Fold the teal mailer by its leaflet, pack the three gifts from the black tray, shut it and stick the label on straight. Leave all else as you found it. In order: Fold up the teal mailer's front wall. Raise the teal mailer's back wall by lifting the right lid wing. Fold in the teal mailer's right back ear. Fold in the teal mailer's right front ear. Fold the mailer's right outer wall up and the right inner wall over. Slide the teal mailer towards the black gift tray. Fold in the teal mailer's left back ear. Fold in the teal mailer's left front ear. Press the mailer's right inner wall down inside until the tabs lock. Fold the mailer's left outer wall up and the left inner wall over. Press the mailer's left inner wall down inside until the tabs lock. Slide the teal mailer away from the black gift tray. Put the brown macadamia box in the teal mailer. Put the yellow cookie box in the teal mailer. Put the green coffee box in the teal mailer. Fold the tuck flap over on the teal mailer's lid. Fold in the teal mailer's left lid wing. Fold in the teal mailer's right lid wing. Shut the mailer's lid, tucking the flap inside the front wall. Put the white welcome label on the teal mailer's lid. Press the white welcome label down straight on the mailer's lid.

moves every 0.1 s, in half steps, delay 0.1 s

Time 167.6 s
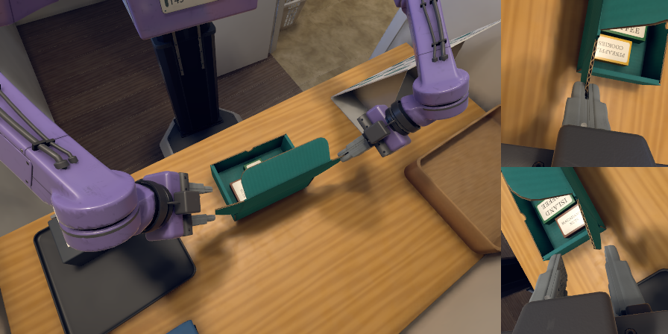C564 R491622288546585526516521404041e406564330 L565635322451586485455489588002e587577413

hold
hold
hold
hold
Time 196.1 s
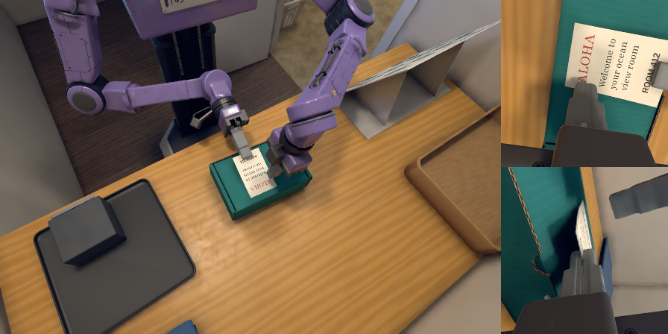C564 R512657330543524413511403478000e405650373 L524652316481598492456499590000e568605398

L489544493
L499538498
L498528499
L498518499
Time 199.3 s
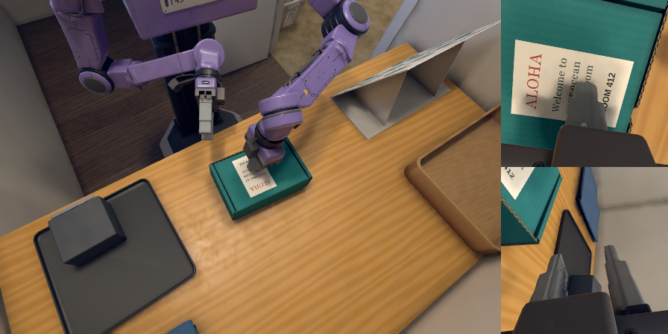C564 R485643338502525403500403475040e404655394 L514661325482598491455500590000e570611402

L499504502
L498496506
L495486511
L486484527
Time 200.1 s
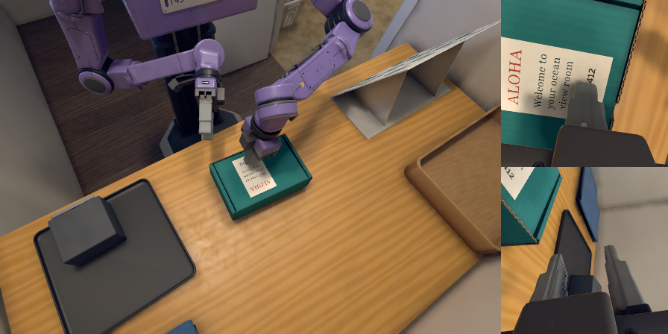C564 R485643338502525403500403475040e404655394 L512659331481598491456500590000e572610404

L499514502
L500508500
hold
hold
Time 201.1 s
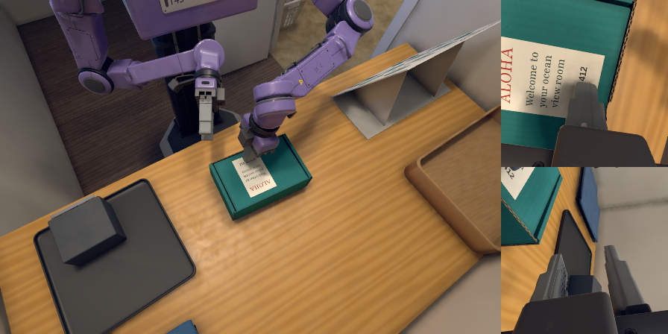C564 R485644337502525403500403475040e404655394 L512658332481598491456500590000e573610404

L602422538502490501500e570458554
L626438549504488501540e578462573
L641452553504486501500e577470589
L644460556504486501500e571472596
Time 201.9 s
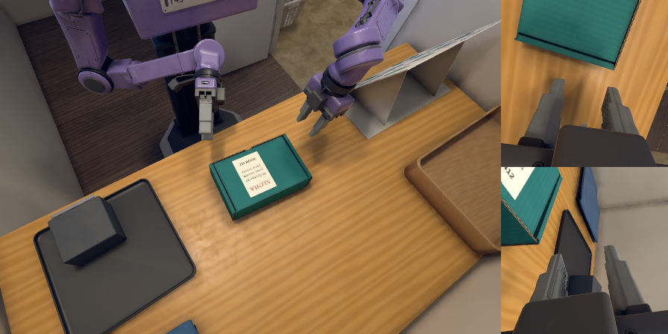C564 R485643338502525403500403475040e404655394 L550639346482598490444498583040e593600426

L562484523502494501500
hold
hold
hold
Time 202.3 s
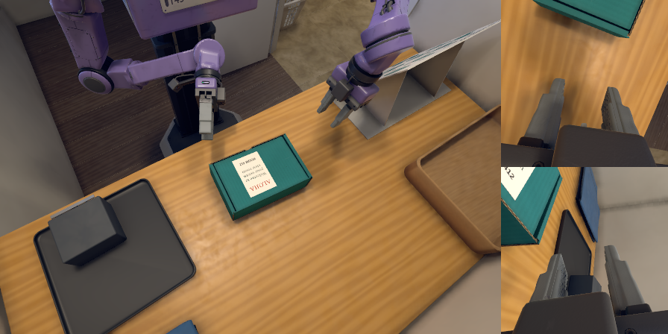C564 R486643338502525403500403475040e404655394 L561636350481598490441497581040e596597434

hold
hold
hold
hold
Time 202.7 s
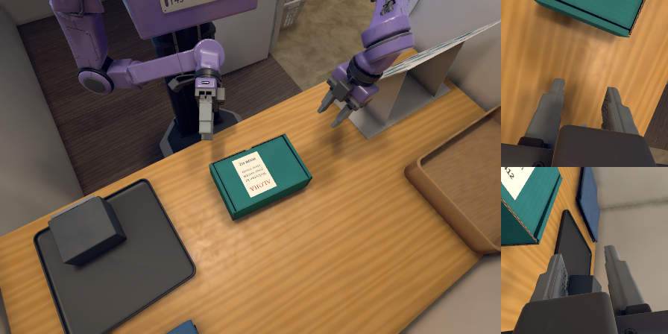C564 R486643338502525403500403475040e404655394 L561636350481598491441497581040e596597434

hold
hold
hold
hold
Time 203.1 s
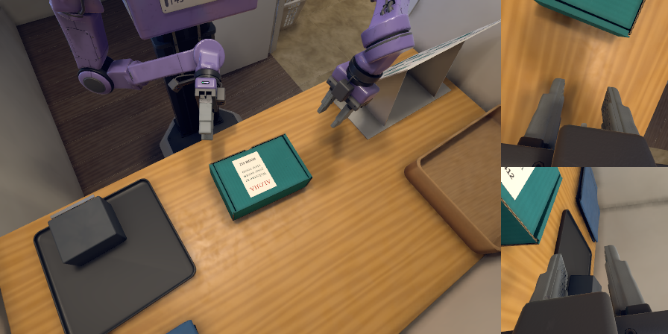C564 R485643337502525403500403475040e404655394 L561636350481598491441497581040e596597434

done
